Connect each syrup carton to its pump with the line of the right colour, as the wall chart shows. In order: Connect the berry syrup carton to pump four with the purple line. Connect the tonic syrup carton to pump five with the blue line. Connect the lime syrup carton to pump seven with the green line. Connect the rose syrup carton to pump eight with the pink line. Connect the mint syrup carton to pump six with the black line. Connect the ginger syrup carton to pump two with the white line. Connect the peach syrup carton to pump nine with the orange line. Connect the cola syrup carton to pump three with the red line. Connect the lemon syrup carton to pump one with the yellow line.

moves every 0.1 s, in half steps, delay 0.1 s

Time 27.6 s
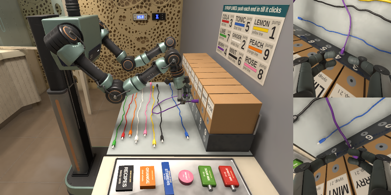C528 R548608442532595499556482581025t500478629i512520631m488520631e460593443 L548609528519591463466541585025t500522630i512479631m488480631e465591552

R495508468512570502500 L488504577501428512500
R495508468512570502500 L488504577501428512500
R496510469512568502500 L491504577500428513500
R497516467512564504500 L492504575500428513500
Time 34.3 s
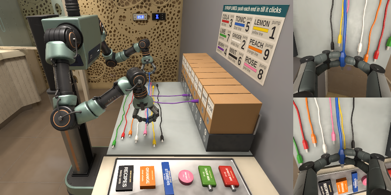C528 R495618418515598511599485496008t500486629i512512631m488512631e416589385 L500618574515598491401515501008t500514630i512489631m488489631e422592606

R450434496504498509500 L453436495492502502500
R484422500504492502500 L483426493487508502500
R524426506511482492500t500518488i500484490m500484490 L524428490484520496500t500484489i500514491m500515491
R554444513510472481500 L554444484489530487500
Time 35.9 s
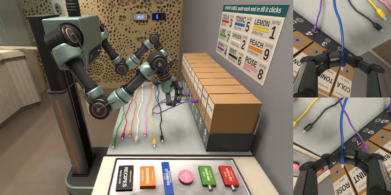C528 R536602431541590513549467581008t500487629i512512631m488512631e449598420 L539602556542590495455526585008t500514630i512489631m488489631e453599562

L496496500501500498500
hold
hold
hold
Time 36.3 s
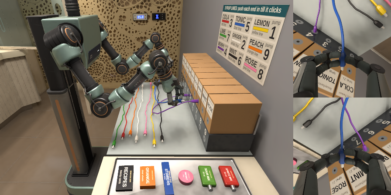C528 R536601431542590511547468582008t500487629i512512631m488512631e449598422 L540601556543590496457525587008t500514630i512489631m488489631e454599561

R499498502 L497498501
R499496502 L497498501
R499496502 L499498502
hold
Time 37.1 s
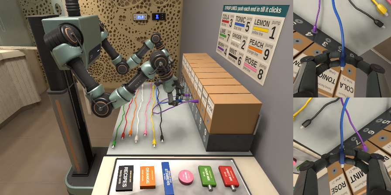C528 R537602431542590511547468582008t500487629i512512631m488512631e449598422 L540602556543590496457525587008t500514630i512489631m488489631e454599561

B500512500
B501528499
B501543498
B502550498
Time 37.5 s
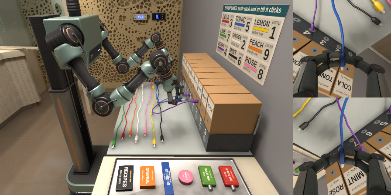C528 R537602436542590512547467582008t500487629i512512631m488512631e450598427 L541601561543590496457524587008t500514630i512489631m488489631e454599567

R498496512498500499500 B502550499
B501544499
B500529499
B500511499
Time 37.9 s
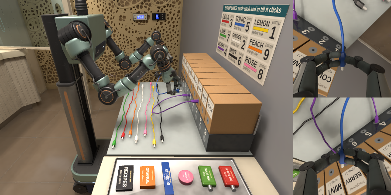C528 R538601460543590510547469582008t500487629i512512631m488512631e450598450 L542602585542590495457525587008t500514630i512489631m488489631e455599590

hold
hold
hold
Ri500482487m500483490
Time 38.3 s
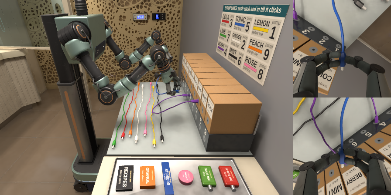C528 R537602457543590511547468582008t500487629i512512631m488512631e450598450 L542601582543590495457524587008t500514630i512489631m488489631e456599589

hold
R498496504
Lt500480486i500517488
hold
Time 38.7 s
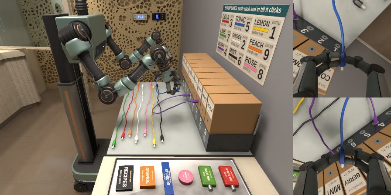C528 R538601459543590510547468582008t500487629i512512631m488512631e450598450 L542602584543590495457525587008t500514630i512489631m488489631e456599590

hold
hold
R504500530502486501500 L503500481500514500500
R512502559504470500500 L509502457500528500500
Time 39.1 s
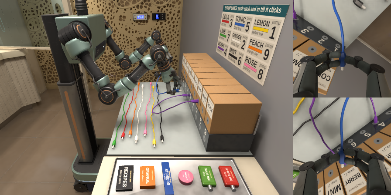C528 R538602459542590511547468583008t500487629i512512631m488512631e450598450 L542602583542590495458525587008t500514630i512489631m488489631e456599590

R519504583507456499500 L514504440500540500500
R523506596509448500500 L517506430500548500500
R526512605510446503500 L517508425502550501500
R523520596506450506500 L519508431504546505500
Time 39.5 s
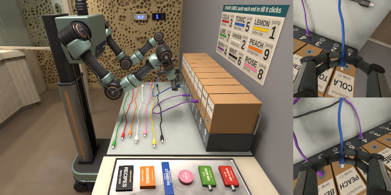C528 R542603478535589529517463591008t500487629i512512631m488512631e455597461 L546603569539591482487524596008t500514630i512489631m488489631e458597582

R521540575500462509500 L522514446509536512500
R520562552493474512500 L524520463516526517500
R517586527487486516500 L526526477523514524500
R515598510482494517500 L525528488527504526500
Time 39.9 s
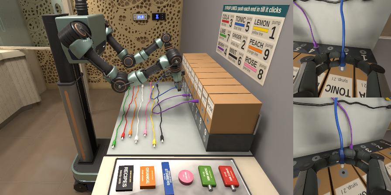C528 R548617493517593534496466594008t500487629i512512631m488512631e463591474 L551608559522596485509513599008t500514630i512489631m488489631e468589571

R514596503475498516500 L519522494524500522500
R515580501471500512500 L510516499518500517500
R514560503472500505500 L504508500
R512538504475500500500 L499502502504500502500
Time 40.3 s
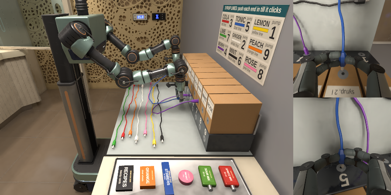C528 R551634493507598518497482598008t500487629i512512631m488512631e467587478 L554613558509600498509501600008t500514630i512489631m488489631e474582568

R504518500485500499500
hold
hold
hold
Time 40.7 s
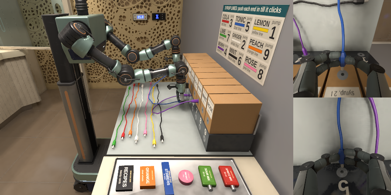C528 R552638493507599509497491600008t500487629i512512631m488512631e468585481 L554613558509600499509500600008t500514630i512489631m488489631e474581567

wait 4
Rt500518488i500482486
L496496498
hold
hold
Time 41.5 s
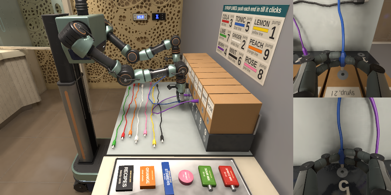C528 R552638493507599509497491600008t500487629i512512631m488512631e468585481 L554613558509600499509500600008t500514630i512489631m488489631e474581567

hold
R509498500500502504500 L509498500501496507500
R518500501500504509500 L521498500502494513500
R522498501 L522498501
R518498501 L518498501
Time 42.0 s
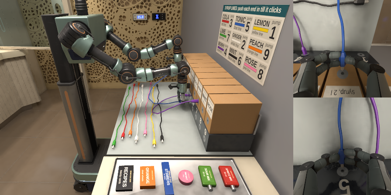C528 R555639493504600509499491600008t500487629i512512631m488512631e474579480 L557613558503600500506499600008t500514630i512489631m488489631e479575568

R512496499499500497500 L512496499
R510496499499502493500 L509496500
R509498500499502493500 L509496500
R509498500501500494500 L509498500
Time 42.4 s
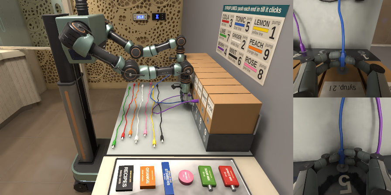C528 R558638493505599509500491600008t500487629i512512631m488512631e475577479 L560613558503600500506499600008t500514630i512489631m488489631e481573569

hold
L503496499
hold
hold
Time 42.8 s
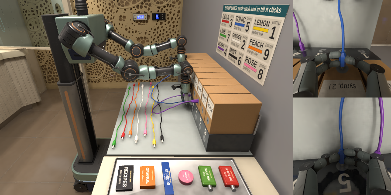C528 R559639493508599509500491600008t500486629i512511631m488512631e475577479 L561613558503600500506500600008t500514630i512489631m488489631e482571569

R507494499500500496500 L507496499499500497500
R514494499499500493500 L514496499498500495500
R519494499 L519496499
R517494498 L519494499
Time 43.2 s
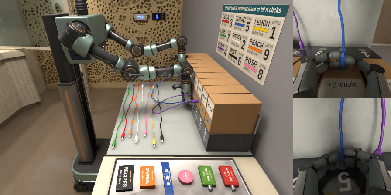C528 R560639493510599509499491600008t500486630i512511631m488512631e475577479 L563613558504600500506500600008t500514630i512489631m488489631e483571569

R522494496 L521496500
R524494497 L523496499
R524494497t500519485i500484489m500483489 L521496500
R522494498 L519496499
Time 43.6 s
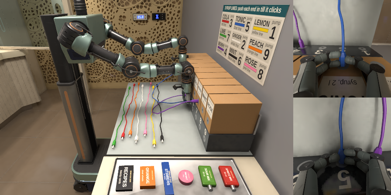C528 R562639493510599509499491600008t500486630i512511631m488511631e478573479 L564613558504600500506500600008t500514630i512489631m488489631e485567570

hold
R517494498 L518496501501500498500t500480484i500516489
R508496498 L509496500
R499496497 L498496499
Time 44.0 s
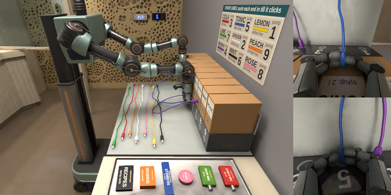C528 R562639493510599509499491600008t500486630i512512631m488512631e479572478 L564613558505600500506500600008t500514630i512489631m488489631e485567570

R492494498 L494496499
R490494497 L491496500
L491496500
L491496500
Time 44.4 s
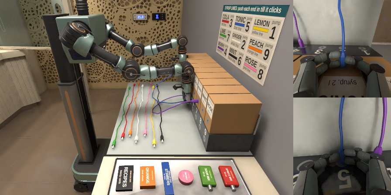C528 R562639493510599509499491600008t500487630i512512631m488512631e476577479 L564613558506600500506500600008t500514630i512489631m488489631e483571569

R492494498
hold
hold
hold
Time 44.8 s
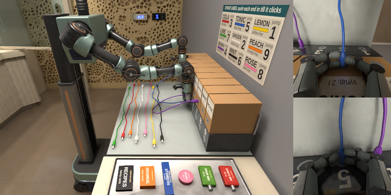C528 R562639493511599509499491600008t500487630i512512631m488512631e476577479 L564613558506600500506500600008t500514630i512489631m488489631e482571569

R494496499t500510494i500491496m500491495 L496496500t500489493i500509495m500509495
R496496498t500500499i500499500m500499500 L498496499t500500501i500501500m500501500
R496494498t500498500i500501500m500501500 Lt500502500i500499500m500499500
Rt500497500i500503500m500503500 L500494500t500503500i500497500m500497500
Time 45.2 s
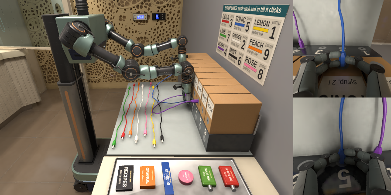C528 R562638493511599509499491600009t500486630i512512631m488512632e476576479 L564613558506600500506500600009t500514631i512489631m488489631e483571569

R496494498t500496500i500504500m500504500 L500494500t500504499i500496499m500496499
R496490498501500498500t500493500i500508500m500508500 L498490499t500507499i500492500m500492500
R489478499505500498500m500507499 L488482501496500498500t500505499i500493500m500493500
R481466497513500498500t500497500i500504499m500504499 L479472500494500494500i500495500
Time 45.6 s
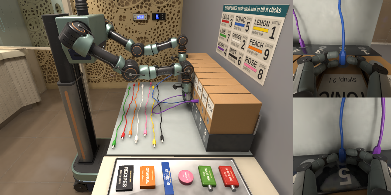C528 R561636493511599510499490599022t500479630i512519631m488519632e475578479 L563611558506600499506501600022t500521630i512482631m488482631e482571569

R474450497517500498500 L467472503487500486500
R470436497518500496500 L457476504479500480500
R464424499518502492500 L445484514474492477500
R458416498518504487500 L433490523468482478500
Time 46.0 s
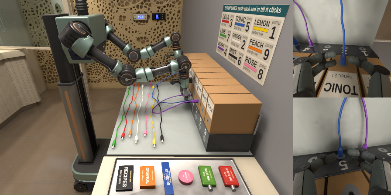C528 R557626492514597521499479598024t500478630i512520630m488520631e471583477 L557606558517598488506511599025t500522629i512480631m488480631e476580571

R449416493519508485500 L423494534467472482500
R436432479522520489500 L412496550469456490500
R421450465523534494500 L402498563470442502500
R409472449526548503500 L400498571470436518500
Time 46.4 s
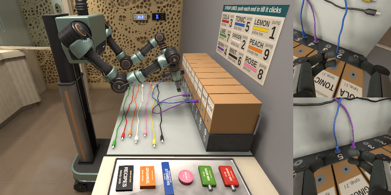C528 R545610490527591532507465593024t500478630i512520630m488520631e461593474 L540605567533590473482534592025t500522629i512480631m488480631e459597582

R404488437531556514500 L400500576472434530500
R402496434532560533500 L400500576480434537500
R407496436528556545500 L405498571487438536500
R415496438520552543500 L415498565491444534500
